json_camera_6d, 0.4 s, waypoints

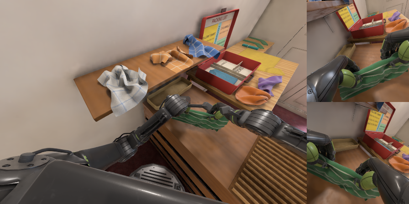R 291 74 534, -28 49 82, 26 -79 56, 1, tips 15 38 124, 21 57 125, 4 50 126, -13 50 122, -27 53 110. L 184 51 554, 33 62 72, -26 79 -56, 0, tips 17 -39 124, 20 -55 124, 5 -50 125, -13 -49 122, -29 -54 110. Base. Head 12 50. Camera 1272, 0 -64 -77
{"right": {"position": [0.291, 0.074, 0.534], "rotation": [-0.924, -0.371, -0.095, 0.258, -0.786, 0.562], "gripper": 0.001, "thumb": [0.015, 0.038, 0.124], "index": [0.021, 0.057, 0.125], "middle": [0.004, 0.050, 0.126], "ring": [-0.013, 0.050, 0.122], "little": [-0.027, 0.053, 0.110]}, "left": {"position": [0.184, 0.051, 0.554], "rotation": [0.908, 0.008, -0.419, -0.265, 0.786, -0.558], "gripper": 0.000, "thumb": [0.017, -0.039, 0.124], "index": [0.020, -0.055, 0.124], "middle": [0.005, -0.050, 0.125], "ring": [-0.013, -0.049, 0.122], "little": [-0.029, -0.054, 0.110]}, "base": [0.000, 0.000, 0.000], "head": [0.208, 0.872]}

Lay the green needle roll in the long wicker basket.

{"right": {"position": [0.292, 0.074, 0.535], "rotation": [-0.923, -0.375, -0.091, 0.264, -0.785, 0.561], "gripper": 0.000, "thumb": [0.016, 0.048, 0.121], "index": [0.020, 0.052, 0.123], "middle": [0.005, 0.047, 0.124], "ring": [-0.012, 0.048, 0.121], "little": [-0.028, 0.052, 0.109]}, "left": {"position": [0.184, 0.051, 0.555], "rotation": [0.912, 0.000, -0.410, -0.253, 0.788, -0.562], "gripper": 0.000, "thumb": [0.018, -0.063, 0.113], "index": [0.021, -0.045, 0.120], "middle": [0.004, -0.044, 0.122], "ring": [-0.013, -0.050, 0.122], "little": [-0.027, -0.051, 0.109]}, "base": [0.000, 0.000, 0.000], "head": [0.206, 0.872]}
